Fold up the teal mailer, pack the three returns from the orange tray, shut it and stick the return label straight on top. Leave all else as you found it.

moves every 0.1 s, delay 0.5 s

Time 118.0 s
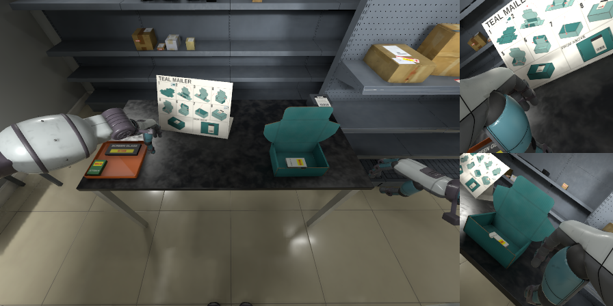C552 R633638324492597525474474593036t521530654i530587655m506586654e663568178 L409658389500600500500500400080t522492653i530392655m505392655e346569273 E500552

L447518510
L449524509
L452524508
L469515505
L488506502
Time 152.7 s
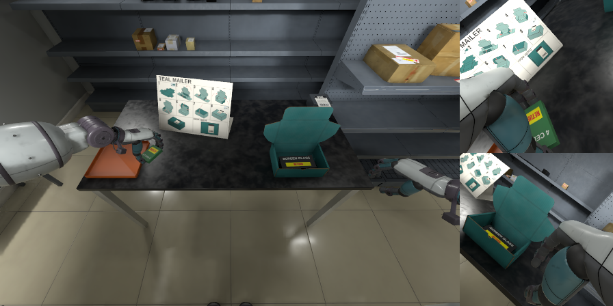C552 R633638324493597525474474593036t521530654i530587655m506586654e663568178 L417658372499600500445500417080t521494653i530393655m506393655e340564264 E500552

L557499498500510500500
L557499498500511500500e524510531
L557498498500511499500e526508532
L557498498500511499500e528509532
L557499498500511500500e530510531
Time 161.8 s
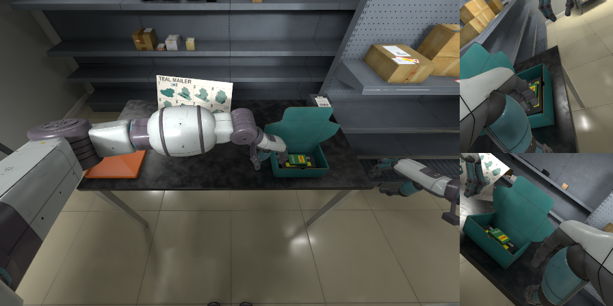C552 R633638324492597525474474593036t521530654i530587655m506586654e663568178 L537646350502600502407503464080t521492654i530391655m506392654e400582319 E500552

R451501506497495498500t500490500i500510500m500510500 L448497490500489500500e458492464
R450500506497495498500t500489500i500511500m500511500 L448497490500489499500e460490461
R450501505497495499500t500489500i500511500m500510500 L449497489500489499500e461489459
R450501504496495499500t500489500i500510500m500510500 L449497489500489500500e463486459
R450502505496495499500i500507500m500507500 L449497489500489500500
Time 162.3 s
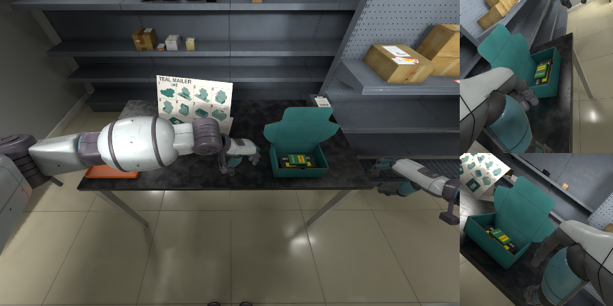C552 R630639324492597525473474593039t521528654i530588655m506588654e663568179 L511644344503600503415504447080t521492654i530391655m506392654e375582304 E500552

R453502505497495499500 L451497491500490500500
R463501504498496499500 L461498493500492500500
R473500503498497500500 L472498494500494500500
R480501502499497500500 L479498495500495500500
R481501502499497500500e506478529 L481498496500496500500
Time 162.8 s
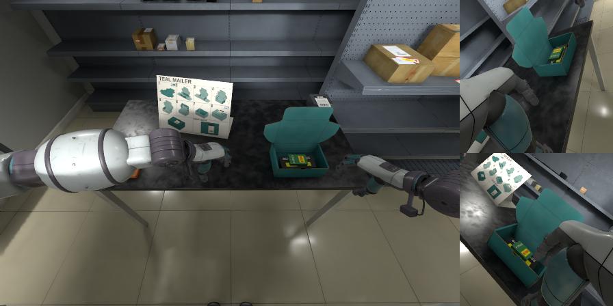C552 R605639327494598518464481591072t521512654i530605655m506604655e668568193 L484642339504600504428506431080t521492654i530391655m506392654e354576283 E500552

R481501502499498500500 L481499496500496500500
R483500502499498500500e502490522 L481500497500496500500
R485501501499499500500e498511510 L482500497499496500500
R485500501499499500500e495525504 L485498497500497500500
R486500502499498500500e493532501 L486498496500497500500
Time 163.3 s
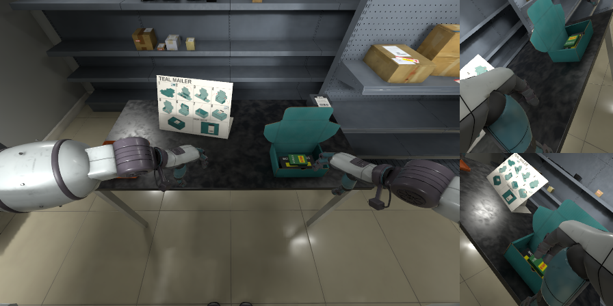C552 R586640328494599514458485589080t521508654i530608655m506608655e672561213 L465640335504600505439506421080t521492654i530391655m506392654e342569265 E500552

R485500502499498500500e491535501 L485499496500497500500
R485501501499498499500e490536500 L484499497500496500500
R481501501499498499500e487539504 L487499498
R471501503498497499500e484546512 L492500499
R462501504497496499500e478552522
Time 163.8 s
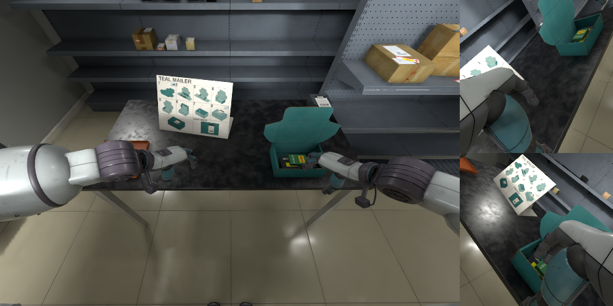C552 R578640329495599512455487589080t521508654i530608655m506608654e671566219 L456640333504600505444506418080t521492654i530391655m506392654e338564257 E500552

R456500506497496499500
R455501505497496499500
R468501503498497499500
R486500501
hold
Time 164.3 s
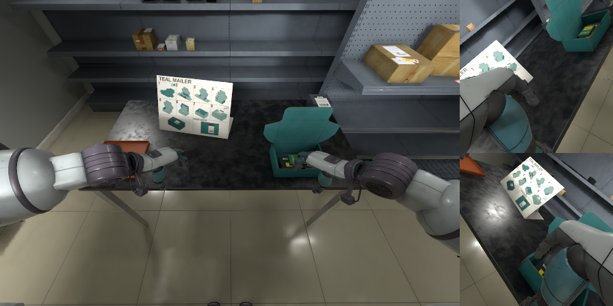C552 R567640330495599509451490587080t521508654i530608655m506608654e663589224 L450639332503600506447507415080t521492654i530391655m506392654e335562252 E500552

hold
hold
hold
hold
R501501501 L500501501
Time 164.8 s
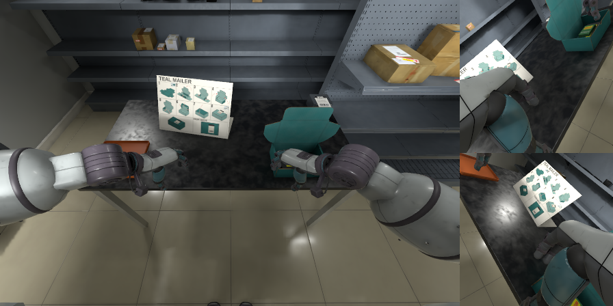C552 R552641331497600506447494585080t521508654i530608655m506608655e655603233 L450640332503600505447506415080t521492654i530391655m506392654e336562252 E500552

hold
hold
hold
hold
hold
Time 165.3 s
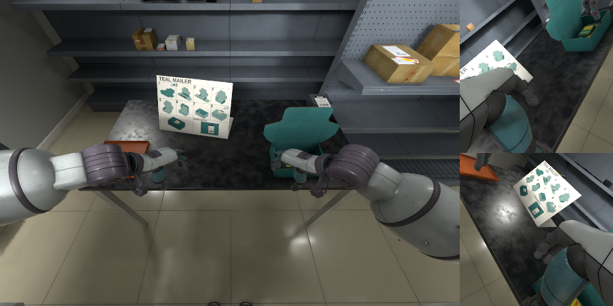C552 R552641332497600506447493585080t521508654i530608655m506608655e655603233 L450640332503600505447506415080t521492654i530391655m506392654e335562252 E500552

B500497500
B501493500
B501488500
B502485500
B502481500
B502477500
B502474500
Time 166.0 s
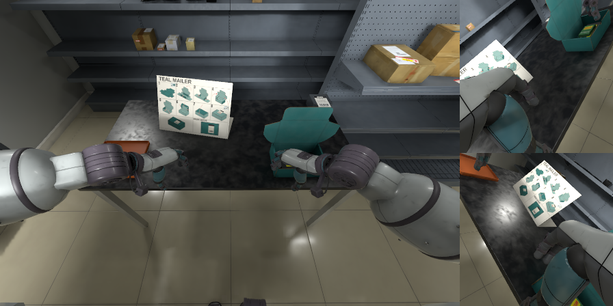C552 R552641332497600506447493585080t521508654i530608655m506608655e656603233 L450640332503600506447507415080t521492654i530391655m506392654e337562253 E500552

B503471501
B503469501
B503466500
B503464500
B504462500
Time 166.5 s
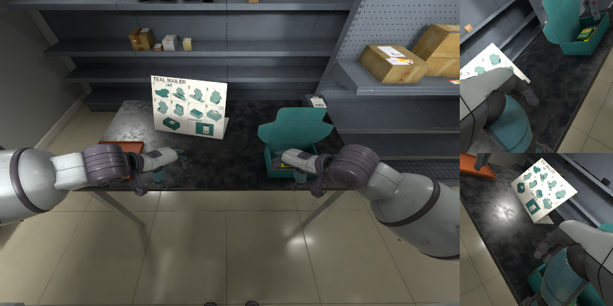C552 R552641332497600506447493585080t521508654i530608655m506608655e656603233 L450640332503600505447506415080t521492653i530391655m506392654e337562252 E500552

B504461501
B504460500
B504459501
B504459500
B504460501
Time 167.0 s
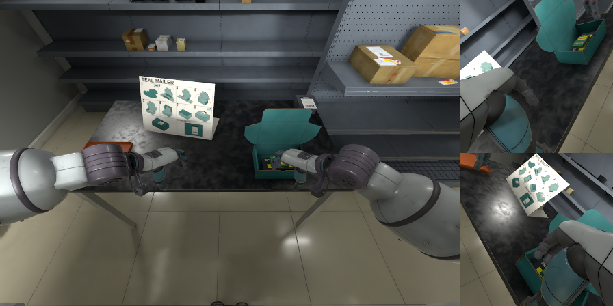C552 R552641332497600506447493585080t521508654i530608655m506608654e655603233 L450640332503600505447506415080t521492654i530391655m506392654e336562252 E500552

B503461500
B503462500
B503463500
B504465501
B504467501
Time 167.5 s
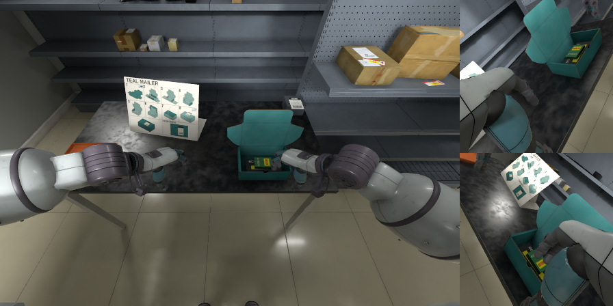C552 R552641332497600506447493585080t521508654i530608655m506608655e655603233 L450640332503600505447506415080t521492654i530391655m506392654e335562252 E500552

B503470500
B502473500
B502477500
B502480500
B502483500
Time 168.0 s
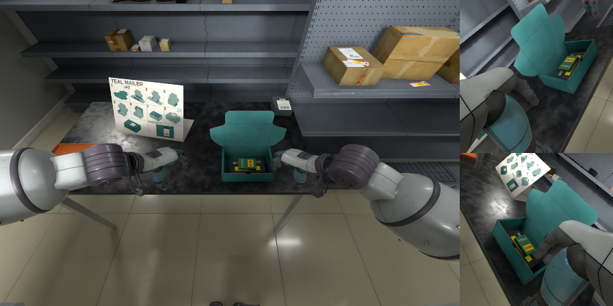C552 R552641332497600506447493585080t521508654i530608655m506608655e656603234 L450640332503600506447506415080t521492654i530391655m506392654e337562253 E500552

B501487500
B501491500
hold
hold
hold
